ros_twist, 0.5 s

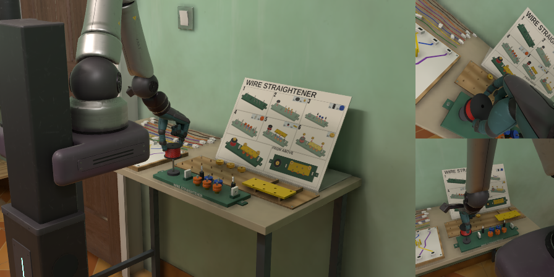R 433 166 103, 0 0 -100, 100 1 0, 32, tips 15 14 124, 15 79 126, 7 45 63, -10 43 56, -22 41 51. Base. Camera -634 -1068 632, 67 68 -30, 71 -70 0

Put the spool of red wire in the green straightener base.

twist: {linear: {x: 0.001, y: 0.001, z: -0.061}, angular: {x: 0.00, y: 0.00, z: 0.00}}
gripper: {position: 0.017}
thumb: {thumb_x: 0.000, thumb_y: 0.000, thumb_z: 0.000}
index: {index_x: 0.000, index_y: 0.000, index_z: 0.000}
middle: {middle_x: 0.000, middle_y: 0.000, middle_z: 0.000}
ring: {ring_x: 0.000, ring_y: 0.000, ring_z: 0.000}
little: {little_x: 0.000, little_y: 0.000, little_z: 0.000}
cmd_vel: {linear: {x: 0.000, y: 0.000}, angular: {z: 0.000}}
